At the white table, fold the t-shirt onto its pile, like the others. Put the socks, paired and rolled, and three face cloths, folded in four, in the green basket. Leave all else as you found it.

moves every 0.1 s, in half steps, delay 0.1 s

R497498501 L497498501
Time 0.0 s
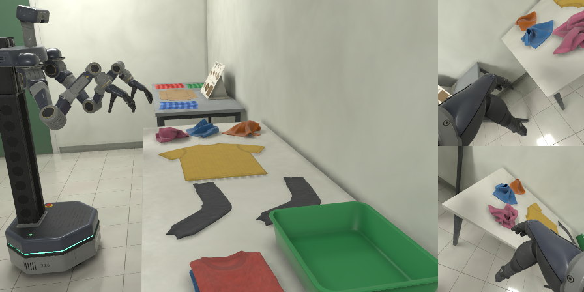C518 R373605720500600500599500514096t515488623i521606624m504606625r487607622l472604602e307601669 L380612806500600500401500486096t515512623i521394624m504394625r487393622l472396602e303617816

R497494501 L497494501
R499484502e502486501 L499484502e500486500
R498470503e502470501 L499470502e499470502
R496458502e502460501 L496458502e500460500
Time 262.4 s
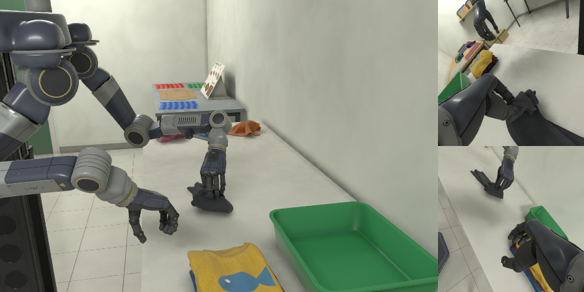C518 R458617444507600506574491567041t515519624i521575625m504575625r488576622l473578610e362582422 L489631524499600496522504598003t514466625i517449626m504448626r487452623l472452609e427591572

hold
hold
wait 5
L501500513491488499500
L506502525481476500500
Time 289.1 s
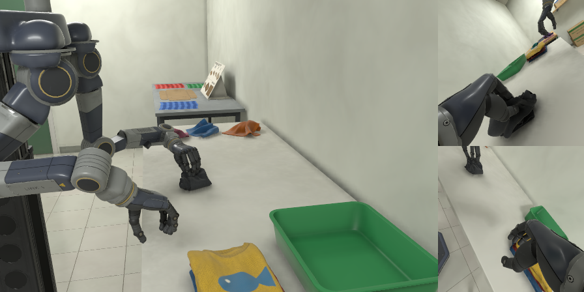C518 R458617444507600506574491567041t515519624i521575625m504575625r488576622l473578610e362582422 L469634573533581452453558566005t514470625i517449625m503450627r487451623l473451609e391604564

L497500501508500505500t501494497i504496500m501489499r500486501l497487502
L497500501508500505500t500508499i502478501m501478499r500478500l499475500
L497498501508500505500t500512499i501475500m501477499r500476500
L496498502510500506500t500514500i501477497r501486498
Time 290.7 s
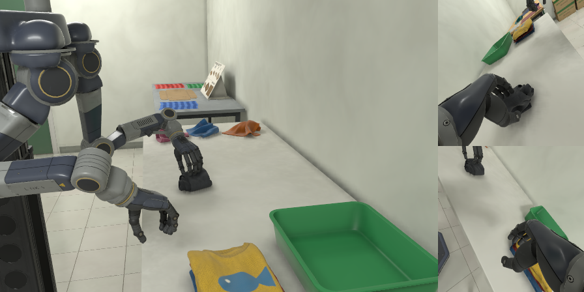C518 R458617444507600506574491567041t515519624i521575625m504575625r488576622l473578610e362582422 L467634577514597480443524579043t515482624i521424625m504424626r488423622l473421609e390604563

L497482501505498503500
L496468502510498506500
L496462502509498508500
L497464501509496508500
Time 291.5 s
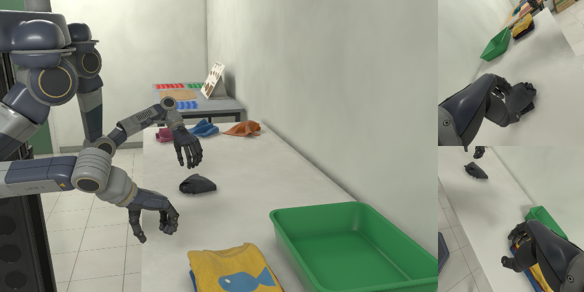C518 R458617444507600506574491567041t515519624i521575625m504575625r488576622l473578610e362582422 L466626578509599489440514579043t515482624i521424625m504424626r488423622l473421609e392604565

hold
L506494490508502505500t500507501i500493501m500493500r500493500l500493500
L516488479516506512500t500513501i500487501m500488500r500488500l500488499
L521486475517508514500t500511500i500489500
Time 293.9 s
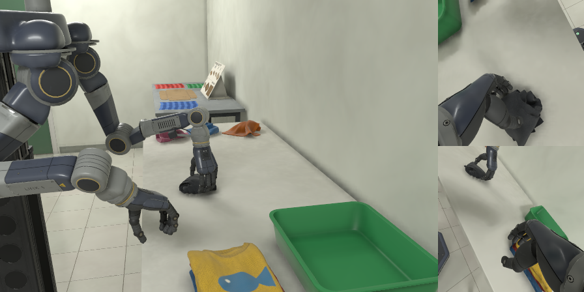C518 R458617444507600506574491567041t515519624i521575625m504575625r488576622l473578610e362582422 L477636560477588541458453577068t515495624i521411625m504412626r488411622l473410609e409599574

L497510501
hold
hold
hold
L498500503t500495500i500505500m500505500r500505500l500504500
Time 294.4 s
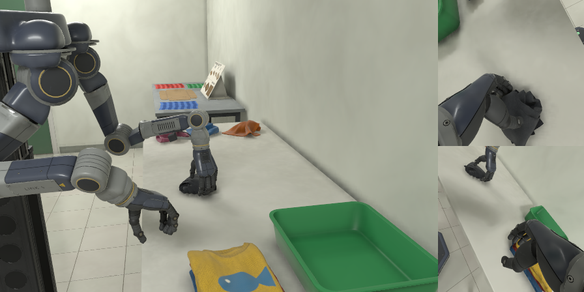C518 R458617444507600506574491567041t515519624i521575625m504575625r488576622l473578610e362582422 L477638560477588541457453577068t515495624i521411625m504412626r488411622l473410609e408600573

L497502505l500504500
L495502504t500495500i500505500m500505500r500505500
L495502504t500496500i500505500m500505500r500505500l499499499
L497502505t500496500i500505500m500505500r500505500l499497498
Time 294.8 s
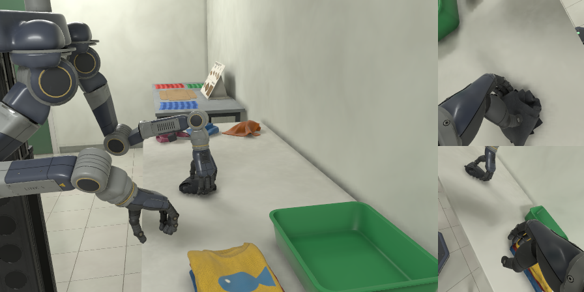C518 R458617444507600506574491567041t515519624i521575625m504575625r488576622l473578610e362582422 L476639561477588541457453578058t515490624i521417625m504417626r488417622l474417611e407600573

L497504505t500496500i500505500m500505500r500505500l499495498
L495504504t500496500i500505500m500505500r500505500l499492498
L495502504t500496500i500505500m500506500r500505500
L497502505t500496500i500505500m500505500r500505500
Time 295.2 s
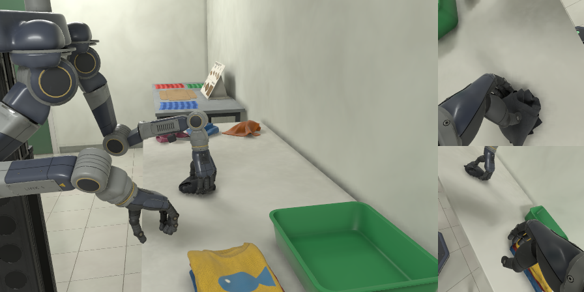C518 R458617444507600506574491567041t515519624i521575625m504575625r488576622l473578610e362582422 L476640562477588541457453578047t515485624i521423625m504424626r488423622l473413610e406600573

L497502505t500496500i500505500m500506500r500505500
L495502504t500496500i500505500m500506500r500505500
L495504504t500496500i500505500m500506500r500505500
L495504504t500496500i500505500m500506500r500505500
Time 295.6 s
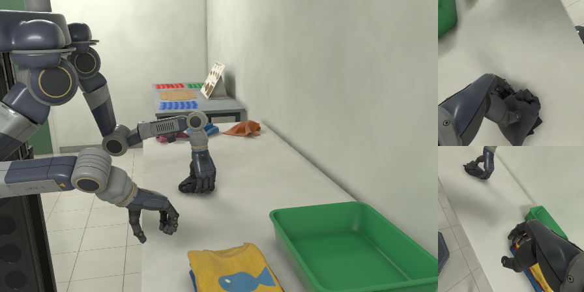C518 R458617444507600506574491567041t515519624i521575625m504575625r488576622l473578610e362582422 L475640563477588541457453578036t515481625i521430625m504431626r488429622l473410609e406600573

L497502505t500496500i500505500m500506500r500505500
L497502505501500498500t500495500i500505500m500506500r500505500
L497504505t500495500i500505500m500506500r500505500
L496502502t500494500i500505500m500506500r500505500
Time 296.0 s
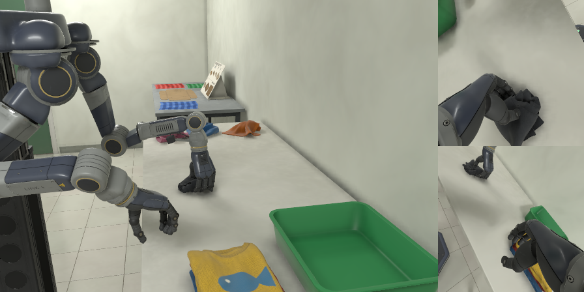C518 R458617444507600506574491567041t515519624i521575625m504575625r488576622l473578610e362582422 L475641564478588541457453577025t515477625i521436625m504438626r488436622l473410609e405600572

Lt500494500i500505500m500506500r500505500
Lt500493499i500505500m500507499r500505500
Lt500493499i500506500m500507499r500505500
Lt500493499i500506500m500507499r500506500
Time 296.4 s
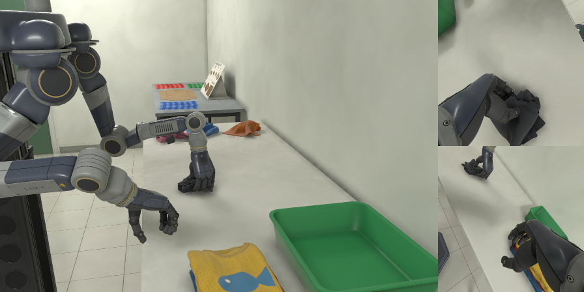C518 R458617444507600506574491567041t515519624i521575625m504575625r488576622l473578610e362582422 L475641564478588541457453577017t515474625i521440626m504444626r488441622l473410609e404601572

Lt500498499i500507499m500507499r500506500
Li500508499m500507499r500506500
Li500507499r500506499
Li500507499r500505499
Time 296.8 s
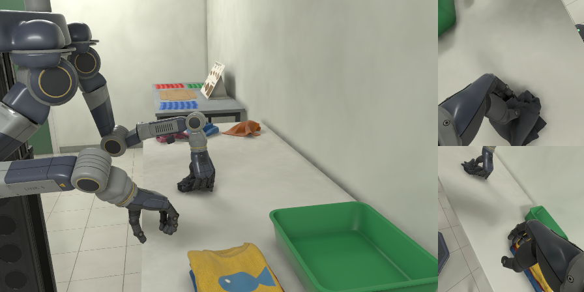C518 R458617444507600506574491567041t515519624i521575625m504575625r488576622l473578610e362582422 L475641564478588541457453577013t515476625i521447626m504450626r488449622l472410609e405601572

Lt500491498i499504498m500503498
Lt501482496i499507497m500505497
L496490502495500497500t502474493i499510495m501506496l500501500
L497480505487498494500t502474492i499511495m501507496
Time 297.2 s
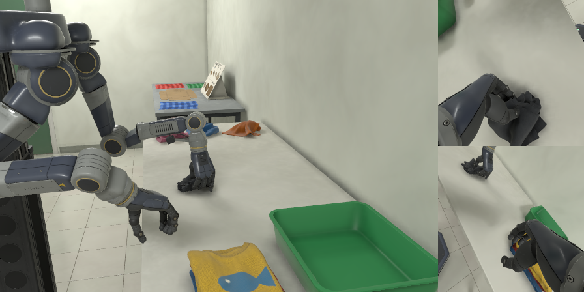C518 R458617444507600506574491567041t515519624i521575625m504575625r488576622l473578610e362582422 L475641564478589541457454578009t515475625i521449625m503451626r488452621l472410609e405601572

L496474507484498492500
L494472506485498490500i498512495l500502500
L495472504485498490500
L495474504484498492500
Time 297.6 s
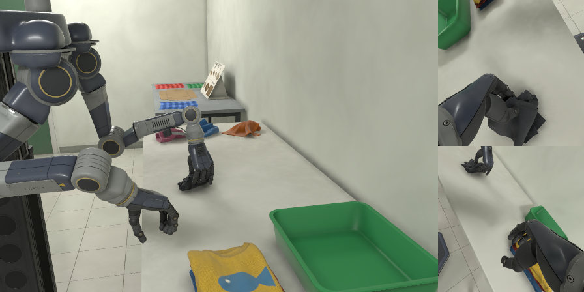C518 R458617444507600506574491567041t515519624i521575625m504575625r488576622l473578610e362582422 L474636565483594530453466582008t515473624i520448626m503451626r488452621l473412609e402601572

L494472510482498491500t502477493m501508496l500502500
L491470513481498488500i500514495
L489470514480498487500
L487470513479496489500t502476493m502509496l500501500
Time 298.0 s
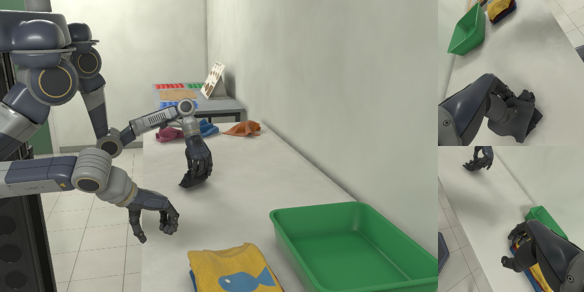C518 R458617444507600506574491567041t515519624i521575625m504575625r488576622l473578610e362582422 L474630566490598518450479584008t515472624i521448626m503450626r488452622l473415609e399602571

L489470514479496489500i497514494l500501500
L488472516480498487500t502475492l500501500
L484474521478496486500t502475492i497514494l500501500
L480478528476496485500t502475492l500501500
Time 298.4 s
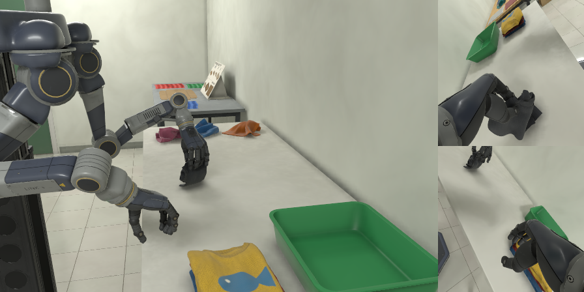C518 R458617444507600506574491567041t515519624i521575625m504575625r488576622l473578610e362582422 L471623569500600499447501585007t515472625i520449626m505450627r488452622l473416609e396603570

L475480532475496484500l500501500
L475482532473496483500l500501500
L476492534473496483500l500501500
L472506537475498484500l500501500
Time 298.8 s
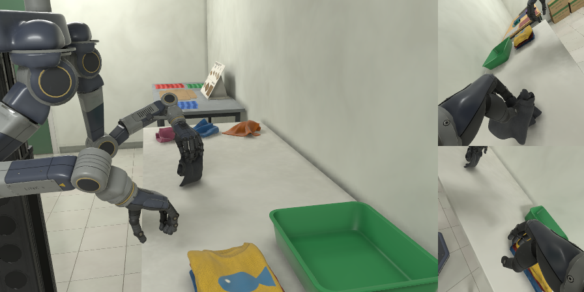C518 R458617444507600506574491567041t515519624i521575625m504575625r488576622l473578610e362582422 L468619574512598482446521581007t515472625i517449626m505450627r488452622l473417609e393603567

L471512538475498484500l500501500
L472512537475498484500l500501500
L481508526483498489500l500501500
Ll500501500
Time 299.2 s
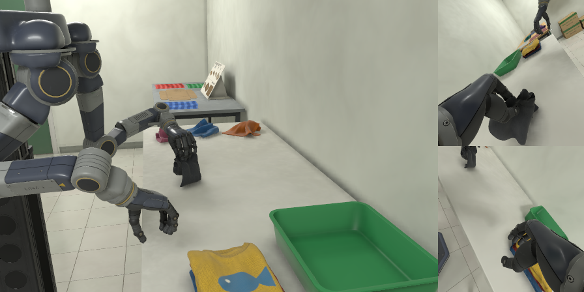C518 R458617444507600506574491567041t515519624i521575625m504575625r488576622l473578610e362582422 L462621582525590464449544574007t515472625i517449626m505450627r488452622l472419609e392603567

L497500501500500500500l500501500
Ll500501500
Ll500501500
Ll500501500
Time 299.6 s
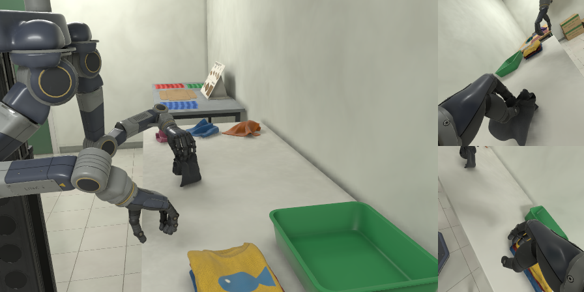C518 R458617444507600506574491567041t515519624i521575625m504575625r488576622l473578610e362582422 L462621583526588461449547572007t515472625i517449626m505450627r488452622l472420609e392603567

Ll500502500
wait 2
Ll500502500
L506496494498496496500
L519490488495492492500
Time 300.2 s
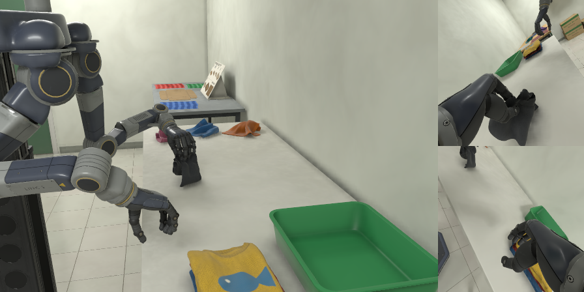C518 R458617444507600506574491567041t515519624i521575625m504575625r488576622l473578610e362582422 L462621583526588461449547572007t515472625i517449626m505450627r488452622l472422609e392603567

L530488483494488491500l500502500
L536486480492486490500
L542486475490484486500
L549488472491480485500l500502500
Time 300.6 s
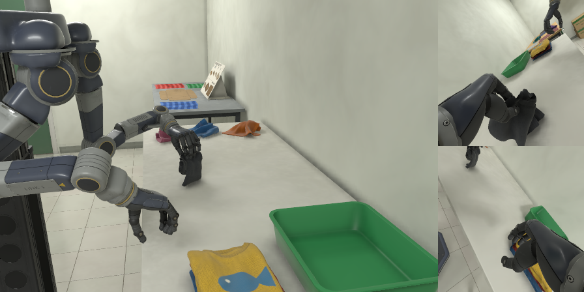C518 R458617444507600506574491567041t515519624i521575625m504575625r488576622l473578610e362582422 L468619580535585460447553566007t515472625i517449626m505450627r488452622l472425609e391604564

L553490469489478484500
L555490466487478483500
L558494465487478483500l500502500
L558496465487478483500
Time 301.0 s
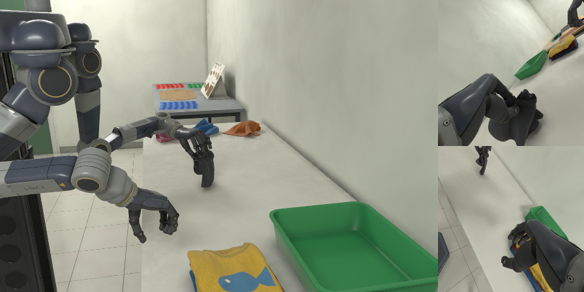C518 R458617444507600506574491567041t515519624i521575625m504575625r488576622l473578610e362582422 L481617573550576460444565552007t515472625i517449626m505450627r488452622l472426609e388604559

L559498464488476481500
L559500464488476481500l501501500
L556504464489478484500l501501500
L553508465489480484500
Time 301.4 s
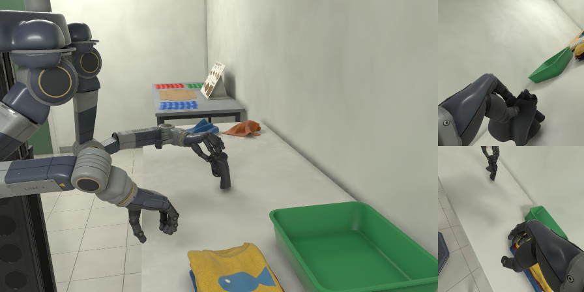C518 R458617444507600506574491567041t515519624i521575625m504575625r488576622l473578610e362582422 L495616565567565463446576536007t515471625i517449625m505450627r488452622l472428609e385604555

L551512468489480484500l500501500
L546516472491480485500
L537518479491484487500
L530522483493486488500l500501500
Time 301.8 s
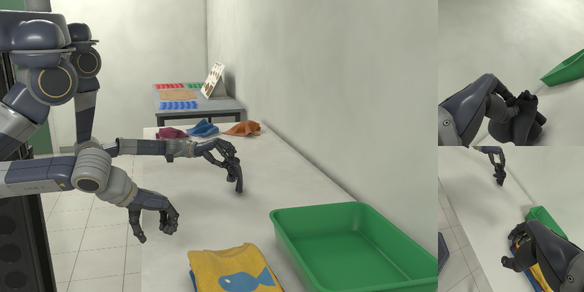C518 R458617444507600506574491567041t515519624i521575625m504575625r488576622l473578610e362582422 L507618558578554469451584522007t515471625i517449625m505450627r488452622l473429609e385604556

L518518490495490492500
L506508494
Ll500501500
hold
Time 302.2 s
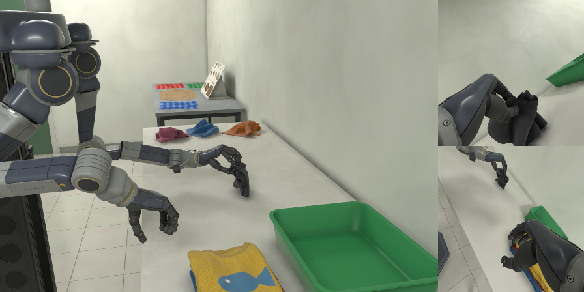C518 R458617444507600506574491567041t515519624i521575625m504575625r488576622l473578610e362582422 L512622556583549473454587515007t515471625i517449625m505450627r488452622l473430609e386604558

hold
Ll500501500
hold
L496498502
Ll500501500
hold
Ll500501500
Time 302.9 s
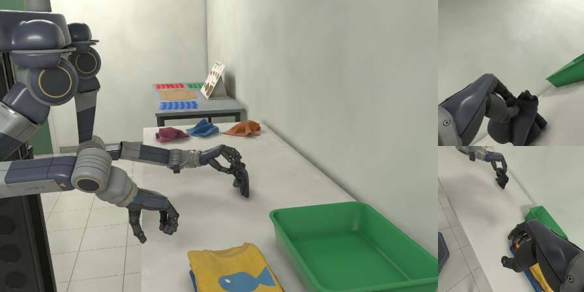C518 R458617444507600506574491567041t515519624i521575625m504575625r488576622l473578610e362582422 L512622556583549473454587515007t515471625i517449625m505450627r488452622l472432609e386604558

Ll500501500
hold
Ll500501500
hold
Ll500501500
hold
L494504501l500501500
L488512504499498497500
L484518506l500501500
L482520505498500496500
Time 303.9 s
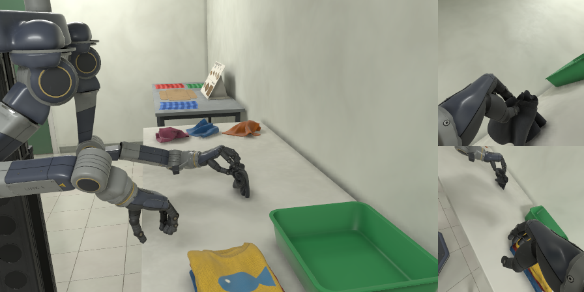C518 R458617444507600506574491567041t515519624i521575625m504575625r488576622l473578610e362582422 L511623556584548473454588515007t515471625i517449625m505450627r488452622l472434609e386604557

L480516506l501501500
L477508507500500500500i503515494l501501500
L476504508
L476504508501500503500l500501500
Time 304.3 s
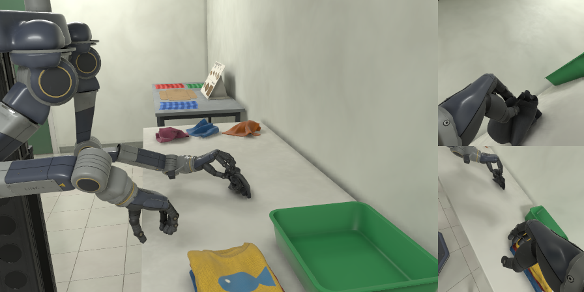C518 R458617444507600506574491567041t515519624i521575625m504575625r488576622l473578610e362582422 L507626558584547473455588514007t515471625i520449626m505450627r488452622l473435609e384604556

L474502507t501474492
L473502509i493512495
L481502507l500501500
L492502502
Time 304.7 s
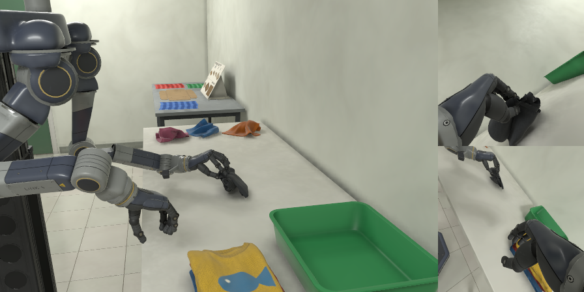C518 R458617444507600506574491567041t515519624i521575625m504575625r488576622l473578610e362582422 L501627559584548473454588514007t517473625i526451625m505450627r488452622l472436609e381604552

Lt501473491i494513494l500501500
Ll500501500
Li496514494
Ll501501500
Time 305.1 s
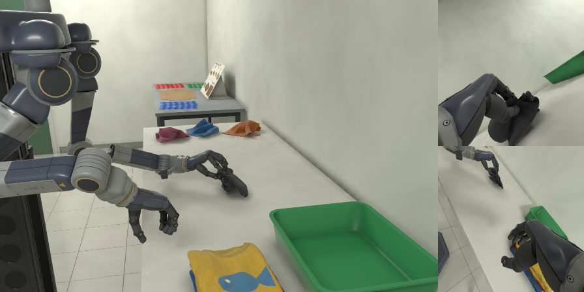C518 R458617444507600506574491567041t515519624i521575625m504575625r488576622l473578610e362582422 L501628560583548473454588514007t515472625i520449626m505450627r488452622l472437609e380604552

L497498501r500501500
L493498503501500503500t502481494i502508497m499502497r499495501l500498500
L488500504503500507500t501497498i503491501m498486499r498483501l499491500
L485500505503500507500t500509500i503477501m499476499r498477500l500487500
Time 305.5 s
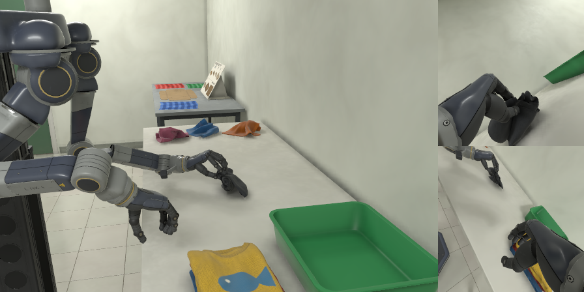C518 R458617444507600506574491567041t515519624i521575625m504575625r488576622l473578610e362582422 L500628560583549473453587515007t515472625i518450625m505450627r487451622l472437609e380604552

L485502505502500508500t500511499i502475500m500480499r500478500
L487500506502500508500t500512500i501479497m500485499r502488499l501492500
L487500506503500507500t500505500i500491498m500494500r502494499
L486502503503500507500t500501500
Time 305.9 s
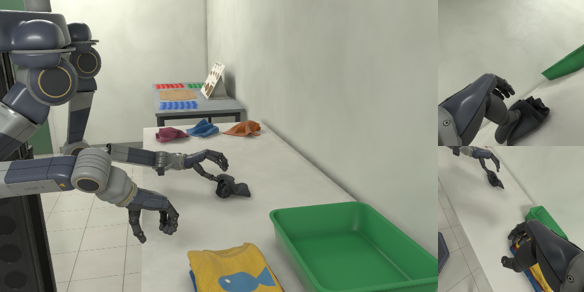C518 R458617444507600506574491567041t515519624i521575625m504575625r488576622l473578610e362582422 L497628561580554474448584517041t515482624i521426626m504426625r487425622l472424609e378603549

L486502503504500509500t500499500i500501500
L485502505505502518500
L483502504507502523500
L481502504509500527500
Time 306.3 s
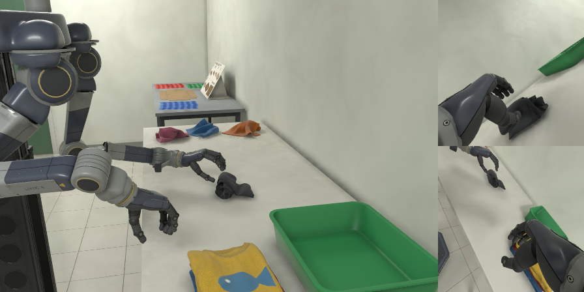C518 R458617444507600506574491567041t515519624i521575625m504575625r488576622l473578610e362582422 L495629562576560476443580519045t515483624i521423625m504424626r488423621l473421610e376603548

L481502507511500528500
L482502505508500529500
L482504505508500529500
L480502506510500530500
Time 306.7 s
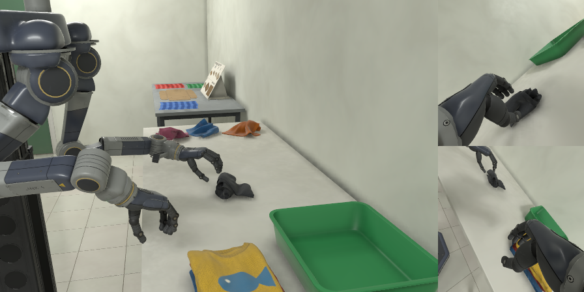C518 R458617444507600506574491567041t515519624i521575625m504575625r488576622l473578610e362582422 L490630563559578480426563524044t515483624i521424625m504424626r488423621l473421610e374602546

L477500507510500530500
L476500508510500530500
L477498509510500530500
L481482507511500528500
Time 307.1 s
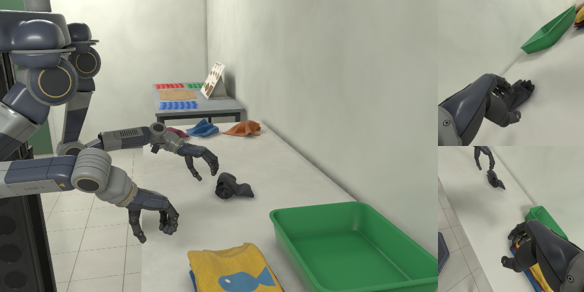C518 R458617444507600506574491567041t515519624i521575625m504575625r488576622l473578610e362582422 L485631565540591487414542528044t515483624i521424625m504424626r488423621l473421610e375603547

L488466504509500527500
L489458502507500526500
L489458502508500524500
L492474505506500516500
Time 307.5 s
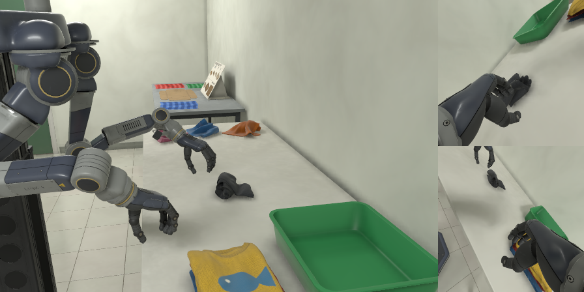C518 R458617444507600506574491567041t515519624i521575625m504575625r488576622l473578610e362582422 L481625566520598493407521531044t515483624i521424625m504424626r488423621l473421610e380604552

L496490502
L498498499499500502500
hold
hold
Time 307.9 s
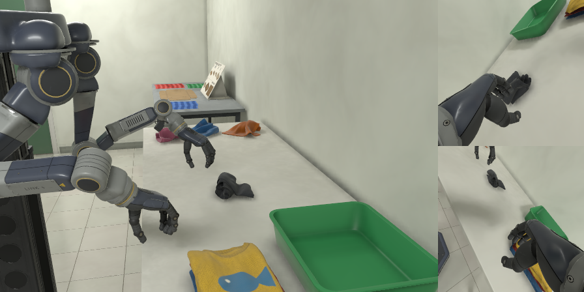C518 R458617444507600506574491567041t515519624i521575625m504575625r488576622l473578610e362582422 L480622567513599496406514531044t515483624i521424625m504424626r488423621l473421610e383604555

hold
hold
R508492514500504500500t500492500i500508500m500508500r500508500l500508500 L491488513499496497500
R518484531501506498500t500483500i500516500m500516500r500515500l500514499 L483474530499494497500
R523480543501508498500t500477500i500523500m500523500r500521499l500518496 L479468541499492497500
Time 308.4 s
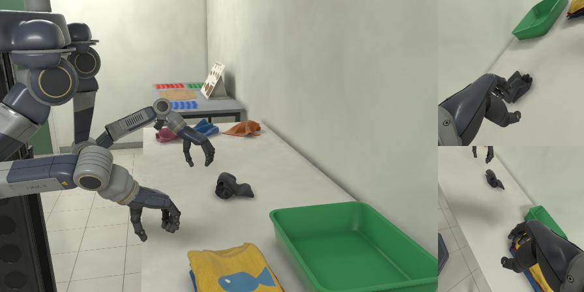C518 R460616446507600506575491565050t515515624i521580625m504580625r488580622l472583610e363583422 L479620569514599496405515529044t515483624i521424625m504424626r488423621l473421610e383604554

R522480547501510498500t500476498i500520499m500523500r500520500l500516494 L479468548499488497500
R524480551499510497500i500512499l499512494 L476468556499486497500
R527480555500510496500i500507499r500508500 L472468563500486496500
R528480560502512497500r500505499 L471468567500486496500
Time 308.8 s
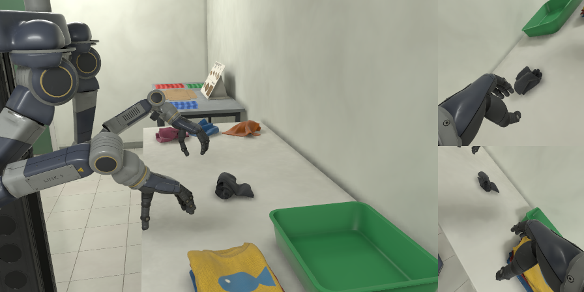C518 R465612457509599506580489560096t515489623i521604625m504605625r487603622l472601604e369588424 L474613580517599497404517520044t515483624i521424625m504424626r488423621l473421610e384604554

R529480566502512497500m500501500l500503498 L471472572500486496500
R530484571500512496500 L471476576500486496500
R529484573500514496500 L469478578499486497500
R530484576500516496500 L469480578499484497500
